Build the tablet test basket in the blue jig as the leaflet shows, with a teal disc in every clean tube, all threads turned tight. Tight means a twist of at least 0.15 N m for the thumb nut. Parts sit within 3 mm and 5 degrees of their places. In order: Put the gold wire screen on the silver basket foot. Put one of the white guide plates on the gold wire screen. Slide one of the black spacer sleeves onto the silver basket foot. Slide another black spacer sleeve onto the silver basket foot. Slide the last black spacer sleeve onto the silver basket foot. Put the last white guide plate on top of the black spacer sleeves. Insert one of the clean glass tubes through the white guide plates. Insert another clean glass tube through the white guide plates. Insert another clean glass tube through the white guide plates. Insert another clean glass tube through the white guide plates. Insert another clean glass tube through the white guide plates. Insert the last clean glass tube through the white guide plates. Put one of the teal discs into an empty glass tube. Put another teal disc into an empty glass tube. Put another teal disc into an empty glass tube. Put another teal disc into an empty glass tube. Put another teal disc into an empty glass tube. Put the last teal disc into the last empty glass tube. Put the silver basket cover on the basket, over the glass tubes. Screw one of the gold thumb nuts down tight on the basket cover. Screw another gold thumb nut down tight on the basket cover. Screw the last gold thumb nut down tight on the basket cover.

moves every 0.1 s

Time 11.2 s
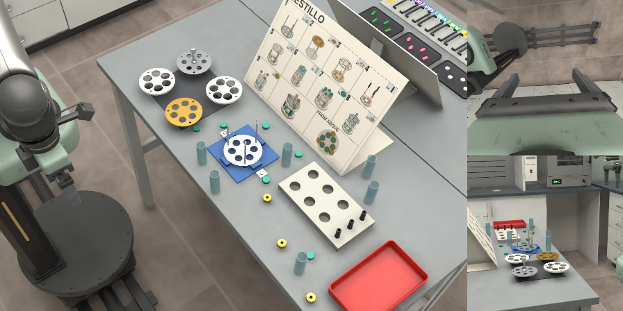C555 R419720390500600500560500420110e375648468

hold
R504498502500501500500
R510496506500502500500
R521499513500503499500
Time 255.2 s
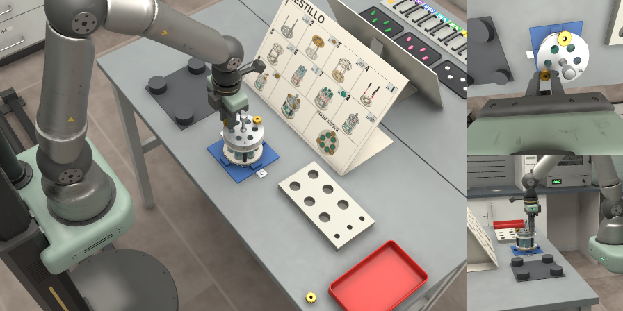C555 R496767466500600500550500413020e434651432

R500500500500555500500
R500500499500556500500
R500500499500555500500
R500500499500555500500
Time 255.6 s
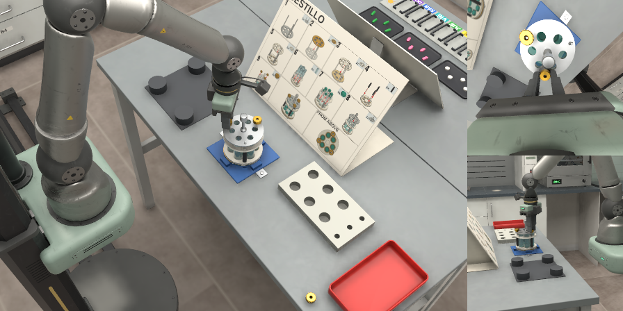C555 R496767466500600500469500405022e434651434

R500500499500555500500
R500500499500555500500
R500500499500555500500
R500500499500555500500
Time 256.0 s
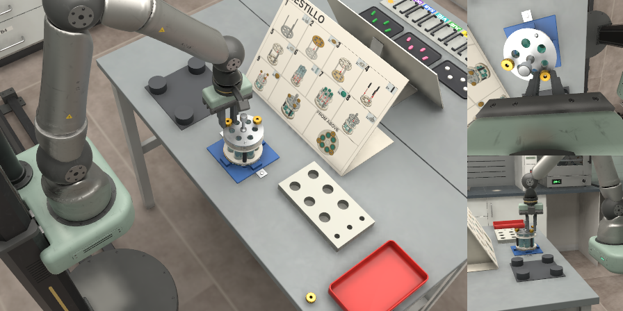C555 R496767466500600500409500459021e433651436

R499500500500555500500
R499500501500555500500
R500500500500555500500
R500500500500554500500
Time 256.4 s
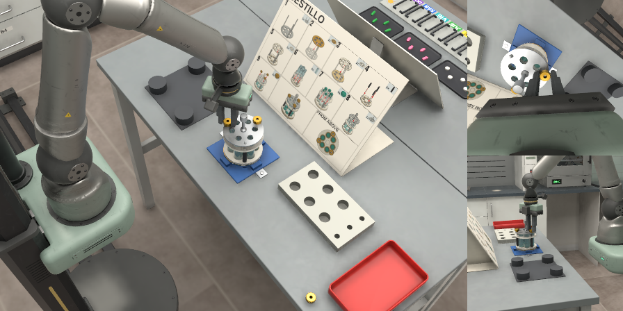C555 R496767465500600500409500540021e432651438

R500500500500548500500
R500500500500539500500
R500500500500523500500
R501500500500508500500
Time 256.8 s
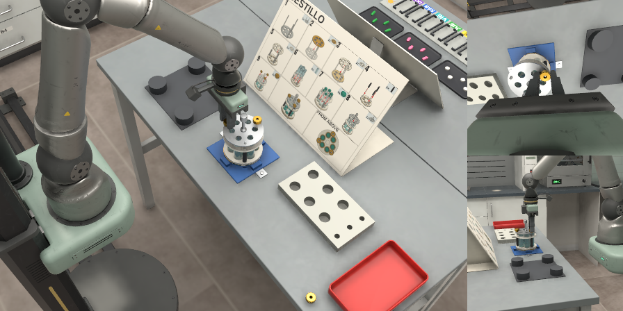C555 R496767466500600500444500583021e431651439

hold
hold
R500500500500500500510
R500500500500500500505
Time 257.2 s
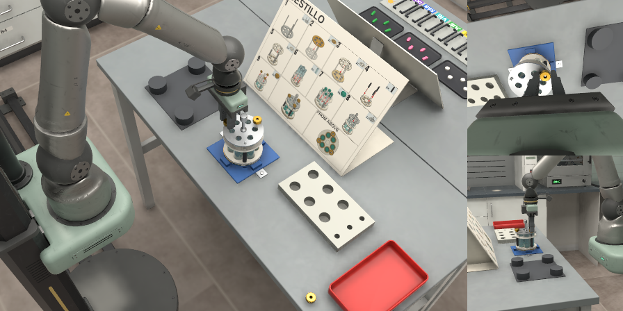C555 R496767466500600500445500584031e431651439

hold
hold
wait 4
R500501500
hold
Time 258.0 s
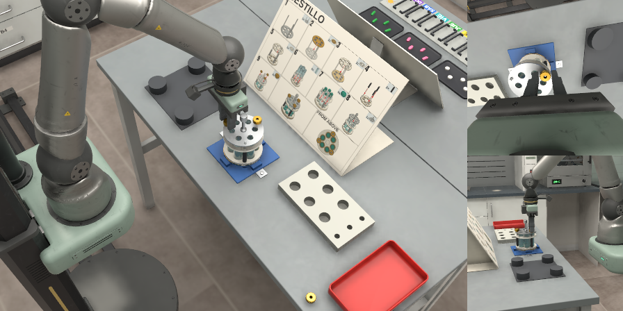C555 R496767466500600500445500584025e431651439

hold
hold
R500491500
R500480500
R500467499
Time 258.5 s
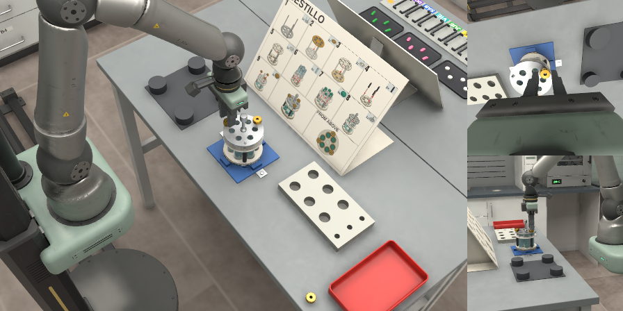C555 R496762466500600500445500584025e429650437

R502458497500498500500
R506456488500490500500
R510462477499481500515
R516479465499473500500
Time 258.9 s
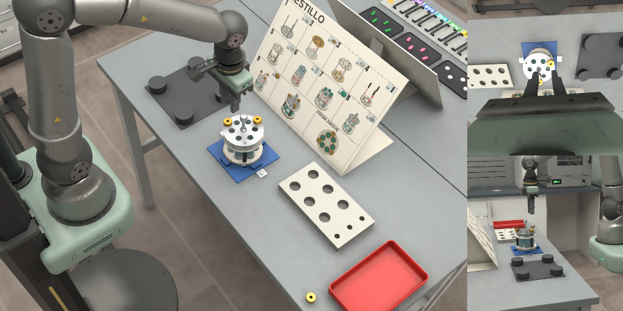C555 R499744460500600500433500574030e423648429

R520497457500466500500
R521509454500464500500
R520516455500464500500
R520518455500464500500
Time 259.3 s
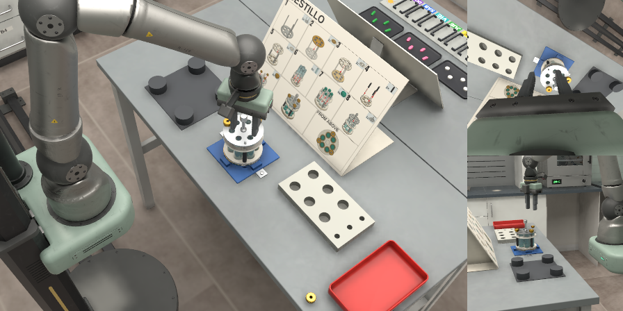C555 R508746441500600500405500530040e427648428

R521518455500465500500
R520518454499465500500
R520519455499464500500
R520518456500464500500
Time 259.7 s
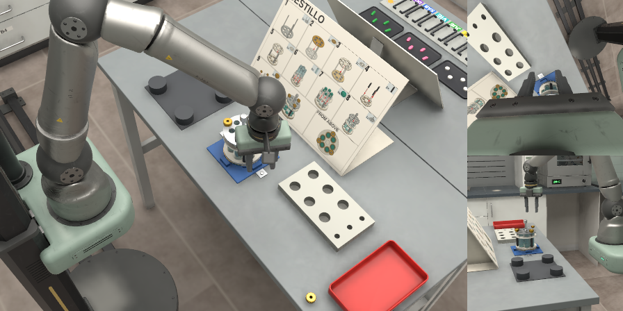C555 R517755420500600500403500476040e439652429

R520518455500464500500e529510488
R521518455500464499500
R520518455500464499500
R520518456500464500500
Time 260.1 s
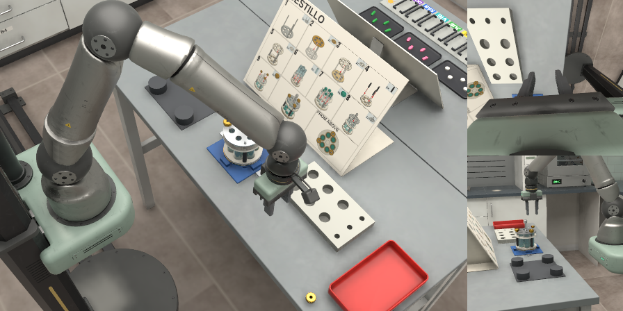C555 R526763400500600500430500429040e452657423

R520518455500464500500
R520518455500465499500
R520518456499465499500
R520520456499465500500
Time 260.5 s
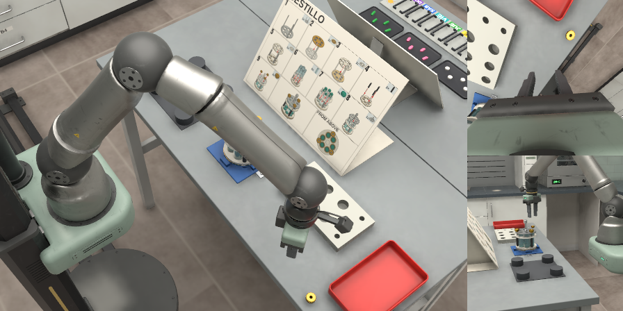C555 R535771381500600500477500403040e465665412

R519522458500466500500
R517526462500470499500
R514528468500475499500
R509525481500484500500
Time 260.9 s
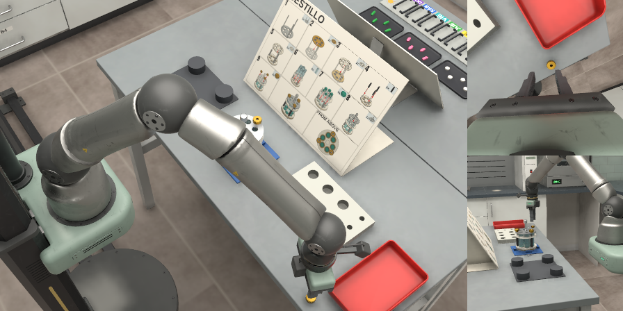C555 R543782364500600500523500403040e475676398

R504519492500493499500
R501510499499498499500
hold
hold
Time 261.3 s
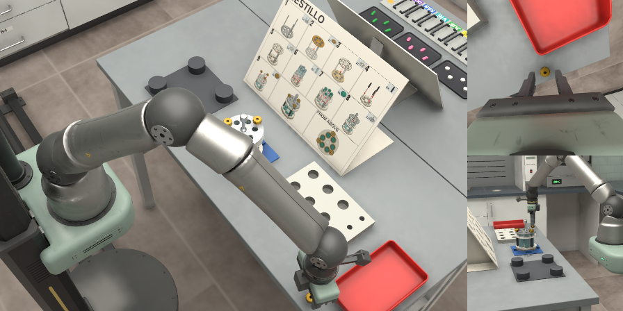C555 R544787362500600500529500404040e477679396

hold
hold
R500505500
R500510500
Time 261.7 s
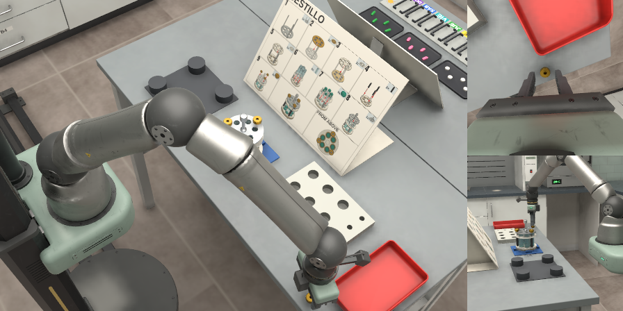C555 R544789362500600500529500404040e477679396

R500511500
R500509500
R500506500
hold
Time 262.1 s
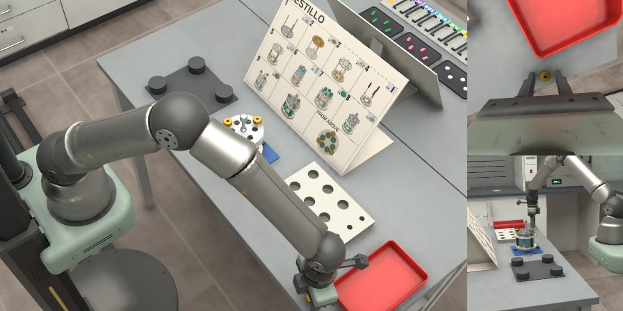C555 R544792362500600500529500404040e478681396

hold
R500499500500500500475
hold
hold
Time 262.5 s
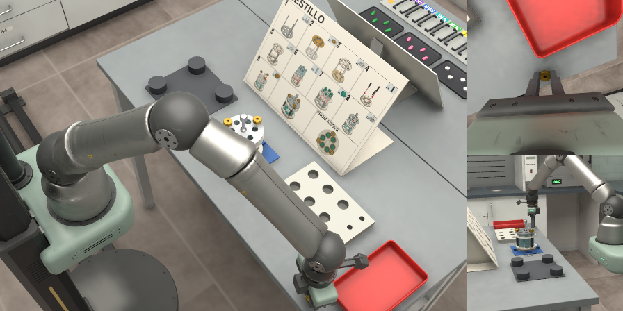C555 R544792362500600500529500404021e478681396

hold
hold
R500500500500500500494
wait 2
R500492500500499500500
R499482503500497500500
R494472515500487500500
